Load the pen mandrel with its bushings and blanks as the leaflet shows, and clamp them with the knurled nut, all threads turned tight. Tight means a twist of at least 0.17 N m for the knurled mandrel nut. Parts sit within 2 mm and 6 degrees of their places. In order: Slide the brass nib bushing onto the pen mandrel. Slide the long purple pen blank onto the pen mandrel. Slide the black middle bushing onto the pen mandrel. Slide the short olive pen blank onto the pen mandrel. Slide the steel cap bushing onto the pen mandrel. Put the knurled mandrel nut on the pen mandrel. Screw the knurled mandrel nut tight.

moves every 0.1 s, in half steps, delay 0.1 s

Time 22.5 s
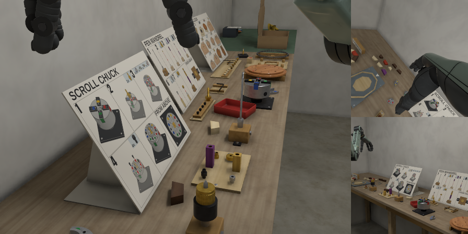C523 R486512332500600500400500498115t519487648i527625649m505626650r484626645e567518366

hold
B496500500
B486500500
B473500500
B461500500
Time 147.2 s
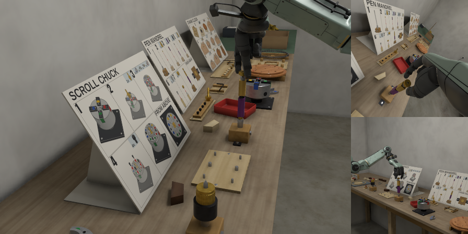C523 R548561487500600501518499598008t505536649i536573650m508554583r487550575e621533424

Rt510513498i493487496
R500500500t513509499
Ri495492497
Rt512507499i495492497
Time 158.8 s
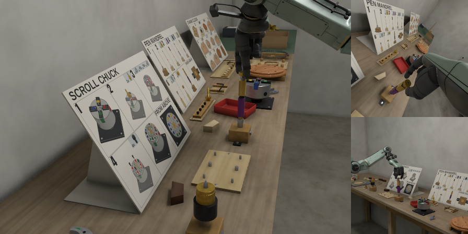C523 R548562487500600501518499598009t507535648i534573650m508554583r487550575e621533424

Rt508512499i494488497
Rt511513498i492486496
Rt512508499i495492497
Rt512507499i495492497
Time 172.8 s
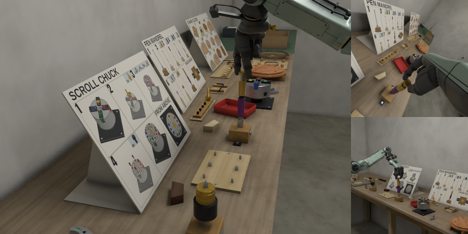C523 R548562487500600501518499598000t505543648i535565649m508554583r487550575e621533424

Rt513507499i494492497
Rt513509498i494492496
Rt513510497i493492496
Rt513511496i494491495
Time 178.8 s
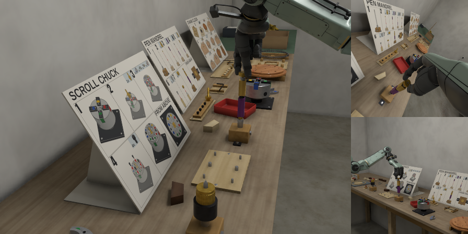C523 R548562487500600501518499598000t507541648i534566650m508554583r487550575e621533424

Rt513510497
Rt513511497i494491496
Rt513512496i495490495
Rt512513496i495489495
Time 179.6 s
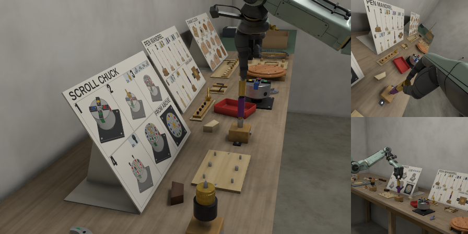C523 R548562487500600501518499598009t519535649i521572650m508554583r487550575e621533424

R500500500t495498500i506503500
Rt488502500i511499500
Rt485507500i514494500
Rt487508500i512492500
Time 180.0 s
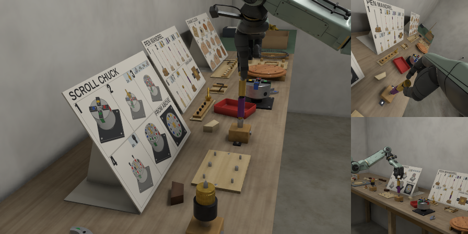C523 R548562487500600501518499598014t514532648i527577650m508554583r487550575e621533424

Rt496509500i504491499
Rt505511500i497489498
Rt511513499i493486496
Rt512508499i494491497
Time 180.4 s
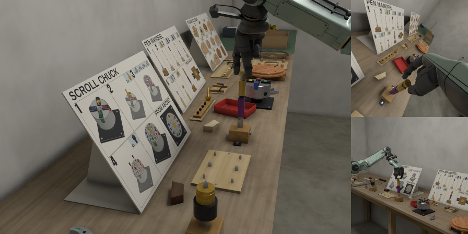C523 R548562487500600501518499598000t504542648i536566649m508554583r487550575e621533424

Rt512507499
Ri494492497
Rt512509498i494492496
Rt512510497i494492496
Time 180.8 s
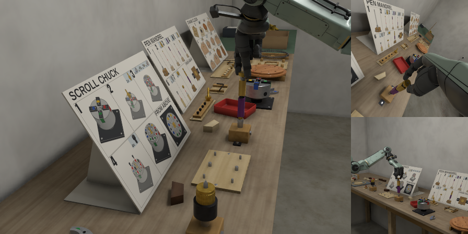C523 R548562487500600501518499598001t507540649i533566650m508554583r487550575e621533424

Rt513511496i494491495
Rt513512496i495490495
Rt512513496i495489496
Rt511514496
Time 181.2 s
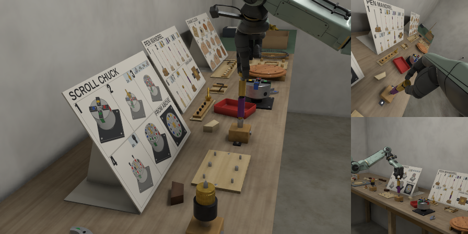C523 R548562487500600501518499598007t513536648i526571650m508554583r487550575e621533424

Rt504500499i497502500
Rt502497500i499504500
Rt500496500i500505500
Rt497497500i503503500
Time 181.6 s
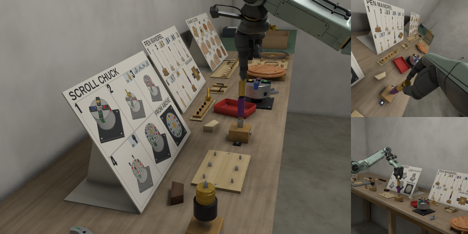C523 R548562487500600501518499598011t519534648i521574650m508554583r487550575e621533424

Rt491500500i509500500
Rt485505500i513495500
Rt485508500i513492500
Rt492509499i507492499
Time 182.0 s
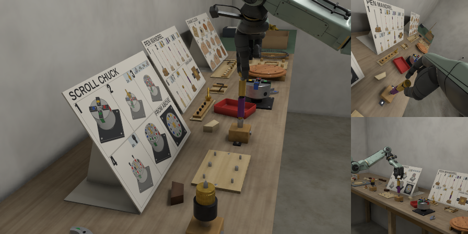C523 R548562487500600501518499598013t511533649i530575650m508554583r487550575e621533424

Rt502511499i500490498
Rt510513499i494488497
Rt511513498i493487496
Rt512508499i495492497
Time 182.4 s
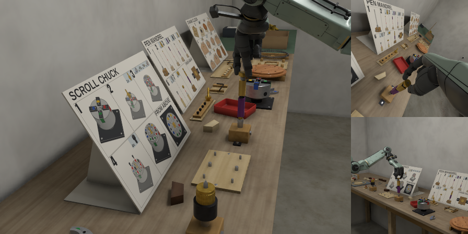C523 R548562487500600501518499598000t504542648i535565649m508554583r487550575e621533424

Rt512507499i495492497
Rt513507499i494492497
Rt513508498i494492496
Rt513510497i494491495
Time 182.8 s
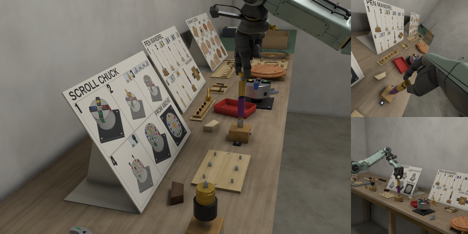C523 R548562487500600501518499598001t507540649i532567650m508554583r487550575e621533424

Rt513511496i494491495
Rt513513496
Ri496489496
hold
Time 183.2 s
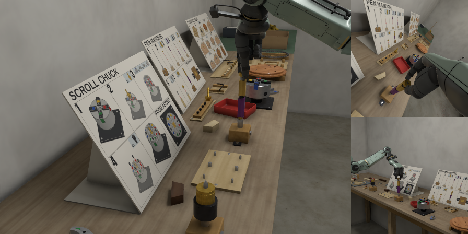C523 R548562487500600501518499598007t515536649i525571650m508554583r487550575e621533424

Rt503498499i498503500
Rt501495499i499505500
Rt499496500i501505500
Rt494499500i506502500
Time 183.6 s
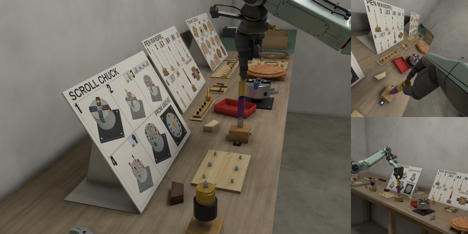C523 R548562487500600501518499598011t519533648i521574650m508554583r487550575e621533424

Rt488503500i512497500
Rt485508500i514493500
R500502500t489509500i511492500
Rt498510500i503491499
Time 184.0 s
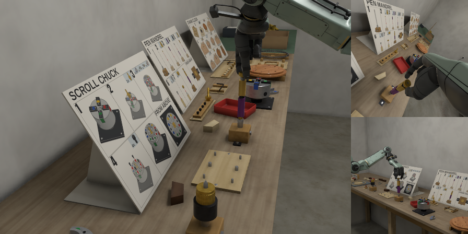C523 R548562487500600501518499598010t508534648i533574650m508554583r487550575e621533424

R500500500t507512499i496488497
Rt511513498i492486496
Rt512508499i494491497
Rt512507499i495492497
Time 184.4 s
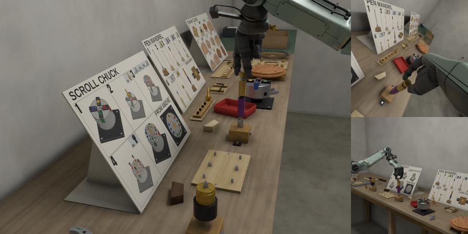C523 R548562487500600501518499598000t505543648i535565649m508554583r487550575e621533424

Rt512508499i495492497
Rt512509498i494492496
Rt513510497i494492496
Rt513511496i494491495
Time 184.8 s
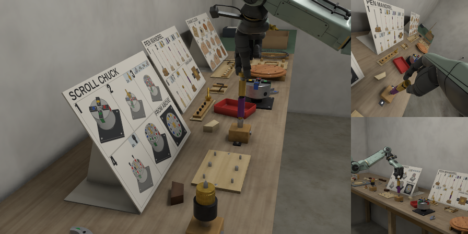C523 R548562487500600501518499598002t508539649i532567650m508554583r487550575e621533424

Rt513512496i495490495
Rt512513496i495489496
hold
Rt504500499i497502500
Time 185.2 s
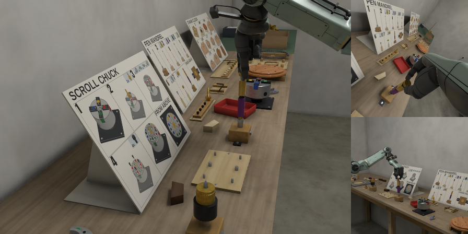C523 R548563487500600501518499598008t516535649i524571650m508554583r487550575e621533424

Rt501497500i499505500
Rt500496500i500505500
Rt496498500i504503500
Rt490501500i510499500
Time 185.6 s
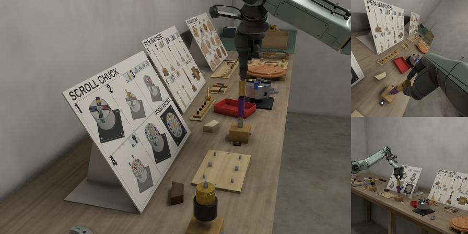C523 R548562487500600501518499598013t519533649i521576650m508554583r487550575e621533424

Rt485506500i514495500
Rt486508500i513492500
Rt494509499i506492499
Rt503511499i498489498
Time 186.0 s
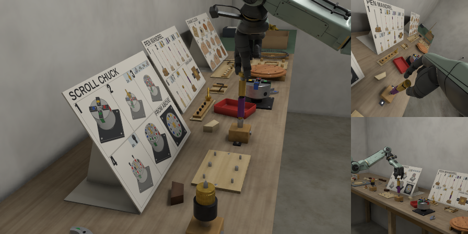C523 R548562487500600501518499598008t505536649i535572650m508554583r487550575e621533424

Rt510513498i493487496
Rt513509500
Ri495492497
Rt512507499i495492497
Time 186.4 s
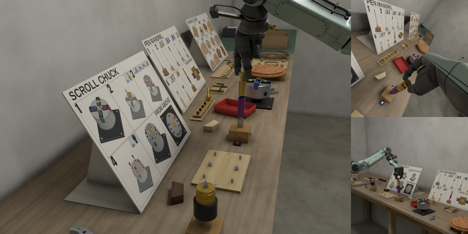C523 R548562487500600501518499598000t505542648i534565649m508554583r487550575e621533424

Rt512508498i494492496
Rt513509497i494492496
Rt513510496i494491495
Rt513512496i494490495
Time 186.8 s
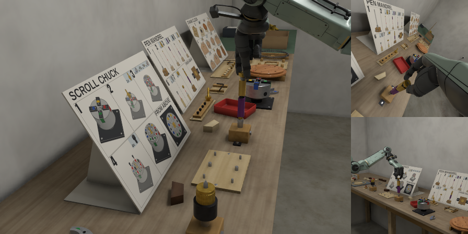C523 R548562487500600501518499598003t509538649i530568650m508554583r487550575e621533424

Rt512513496
Rt511514496i497489496
Rt504500499i497502500
Rt502498499i498504500
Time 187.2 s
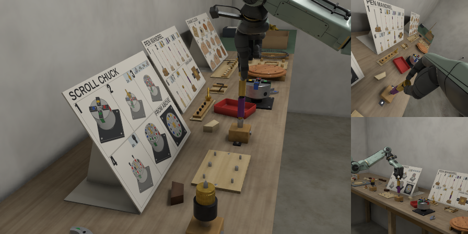C523 R548562487500600501518499598008t517535649i523572650m508554583r487550575e621533424

Rt501496500i499505500
R500500500t499497500i502504500
Rt493499500i508501500
Rt487504500i513496500
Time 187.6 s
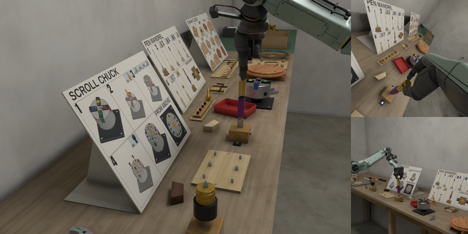C523 R548562487500600501518499598014t519532648i521577650m508554583r487550575e621533424

Rt485508500i514492500
Rt490509500i509492500
Rt499510500i501491499
Rt508512499i495488497
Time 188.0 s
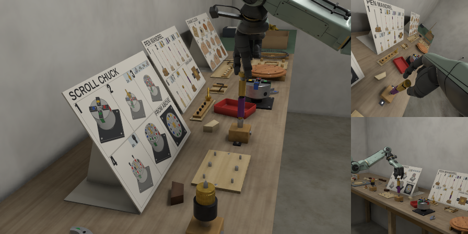C523 R548562487500600501518499598005t503538648i537570650m508554583r487550575e621533424

Rt511513498i492486496
Rt512508499i494492497
Rt512507499
Rt513508499i495492496
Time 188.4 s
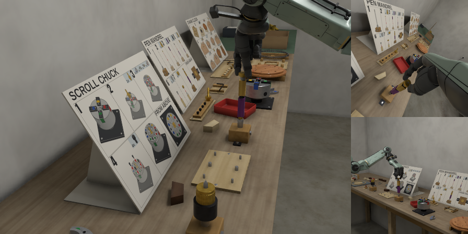C523 R548562487500600501518499598000t505542648i534565650m508554583r487550575e621533424

Rt513509498i495492496
Rt513510497i494491496
Rt513511496i494491495
Rt512512496i494490496
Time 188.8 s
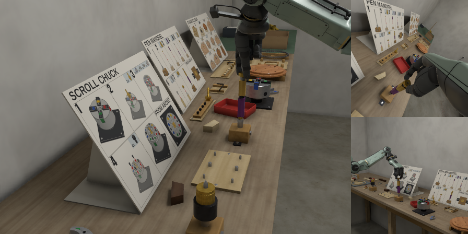C523 R548562487500600501518499598004t510538649i530569650m508554583r487550575e621533424

Rt511514496
Rt510514496i498488496
Rt503499500i498502500
Rt501496500i499505500
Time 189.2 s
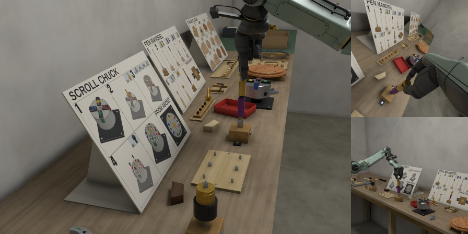C523 R548562487500600501518499598008t518535649i522572650m508554583r487550575e621533424

Ri501505500
Rt495498499i505503500
Rt489502499i511498500
Rt485506500i514494500
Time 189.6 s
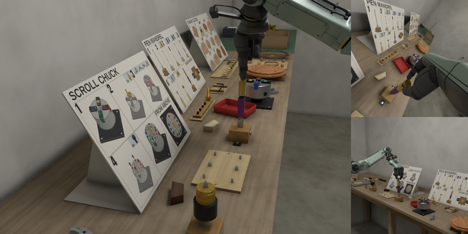C523 R548562487500600501518499598014t518532649i523577650m508554583r487550575e621533424

Rt487508500i512492500
Rt495510500i504491499
Rt505512499i497489497
Rt511513499i493486496
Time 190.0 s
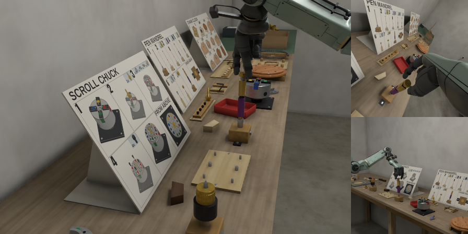C523 R548562487500600501518499598003t502539648i538569650m508554583r487550575e621533424

Rt513508499i494491497
hold
Rt512507499i494492497
Rt512509498i495492496
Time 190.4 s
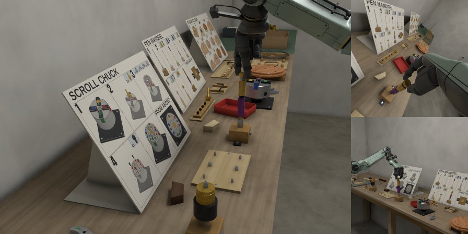C523 R548562487500600501518499598000t507541649i534566650m508554583r487550575e621533424

Rt512510497i494492496
Rt513511496i494491495
Rt513512496i494490495
Rt513513496i496489496
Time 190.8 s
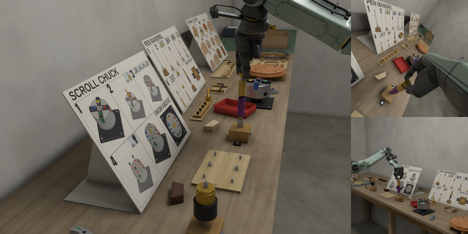C523 R548562487500600501518499598005t510538649i528570650m508554583r487550575e621533424

Ri497489496
Rt505500500i497502500
Rt503497500i498504500
R500500500t502495500i500505500
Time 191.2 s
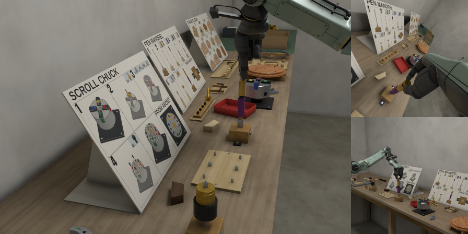C523 R548562487500600501518499598009t517535649i522572650m508554583r487550575e621533424

Rt498497500i503504500
Rt491500500i509500500
Rt486505500i514496500
Rt486509500i514492500
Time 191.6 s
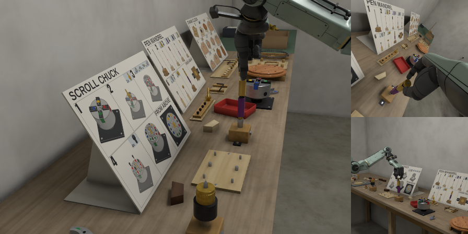C523 R548563487500600501518499598015t516531649i525577650m508554583r487550575e621533424

Rt492509499i507492499
Rt502511499i499490498
Rt509513499i493487497
Rt511513498i493487496
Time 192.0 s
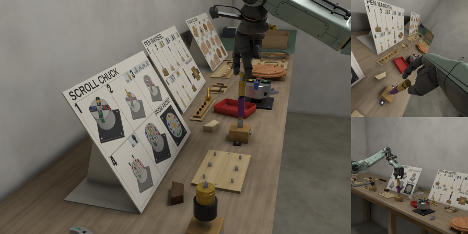C523 R548563487500600501518499598001t503541648i537567649m508554583r487550575e621533424

Rt512508499i495492497
Rt512508499i495492497
Rt513508498i494492496
Rt513509498i494492496
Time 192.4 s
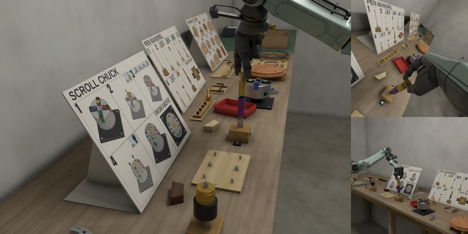C523 R548562487500600501518499598000t506541648i534566650m508554583r487550575e621533424

Rt514510497i494491496
Rt514511497i494491496
Rt515512496
Ri496489496
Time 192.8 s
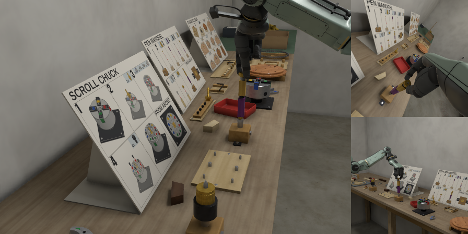C523 R548563487500600501518499598005t510538648i527570650m508554583r487550575e621533424

Rt512514496
Rt505498500i497503500
Rt503495500i498506500
Rt501496500i501506500
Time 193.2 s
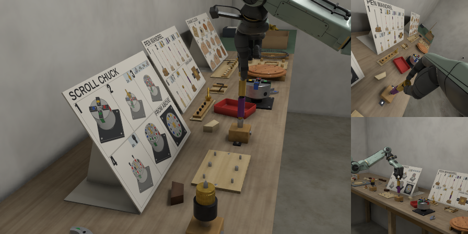C523 R548563487500600501518499598009t517535649i522572650m508554583r487550575e621533424

R500500500t494499500i506502500
Rt488503500i512497500
Rt485508500i514493500
Rt489509499i510492499
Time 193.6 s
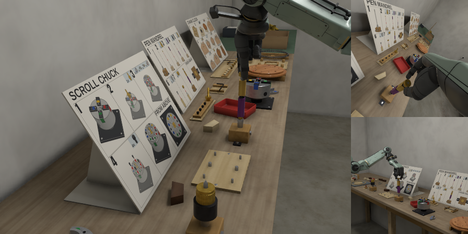C523 R548563487500600501518499598014t513532649i528576650m508554583r487550575e621533424

Rt498510500i503491499
Rt507512499i496488497
Rt511513498i493486496
Rt512508499i494491497
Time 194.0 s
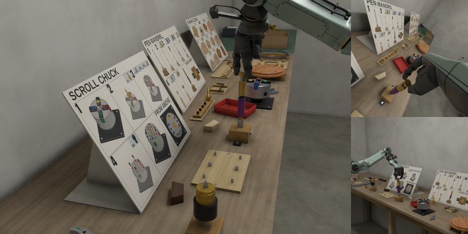C523 R548563487500600501518499598000t504542649i536565649m508554583r487550575e621533424

Rt512507499
Rt512507499i494492497
Rt513508498i494492496
Rt514509497i494492495
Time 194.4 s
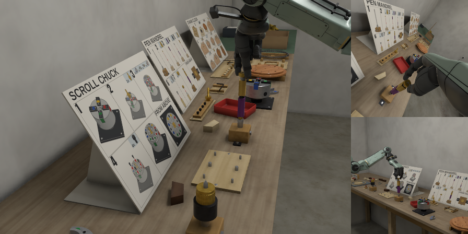C523 R548563487500600501518499598000t506541648i533566650m508554583r487550575e621533424

Rt515510497i494491495
Rt515511497i494491496
Rt515512497
Ri497489496
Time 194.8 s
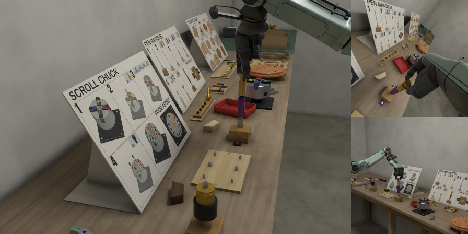C523 R548563487500600501518499598005t510537648i526570650m508554583r487550575e621534424

Rt508512496i499489496
Rt506505498i499496498
Rt505497500i499504500
Rt505496500i499506500
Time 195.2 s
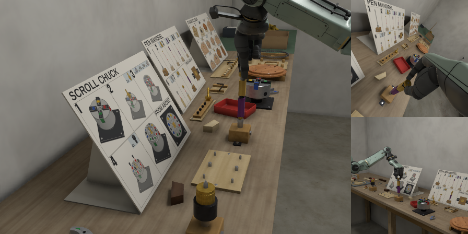C523 R548563487500600501518499598008t514535648i522572650m508554583r487550575e621534424

hold
Ri500503500
hold
hold
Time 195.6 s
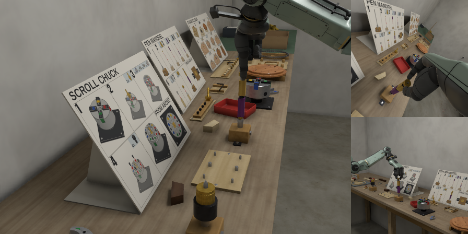C523 R548563487500600501518499598015t519532648i521577650m508554583r487550575e621533424

Rm500500501
Rt501501501i499502501m499500503r500498504
Rr500498505
Rt500500501i499500500m500498505
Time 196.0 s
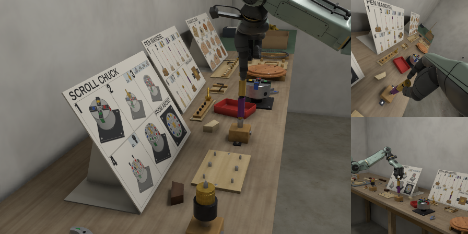C523 R548563487500600501518499598016t519532648i521579650m508554585r487549577e621533424

Rt500503500i500495500
Rt500506500i501493500m500499503
hold
Rt500500499i501493500
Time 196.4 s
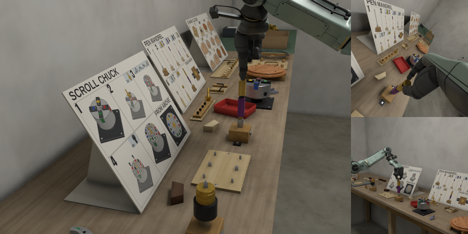C523 R548563487500600501518499598010t519534649i521575651m508552589r487548580e621533424

Rt500503499i500496499
Rt501508498i501491497m500500498r500500498
Rt501514497i502488496m500500496r500500496
Rt501515496i502487496
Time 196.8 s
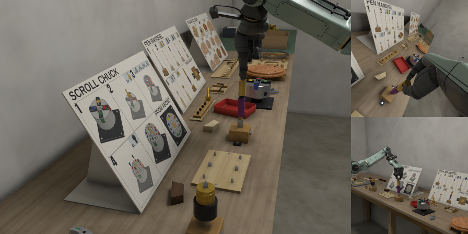C523 R548563487500600501518499598009t520534649i521572650m508553589r487548579e621533424

Rt501515496m500500496r500500496
Rm500500496r500500497
Rm500500496r500500497
Rm500500496r500501497
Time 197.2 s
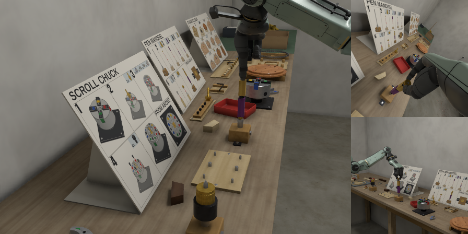C523 R548563487500600501518499598008t520535649i521573650m508553583r487548574e621533424

hold
Rm500500496r500501497
hold
Rm500500497r500501497
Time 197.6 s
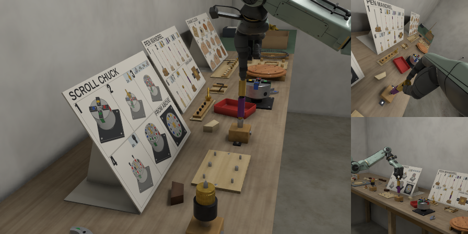C523 R548563487500600501518499598008t520535649i521573650m508553579r487549570e621533424

Rm500501497
hold
Rr500502499
hold
hold
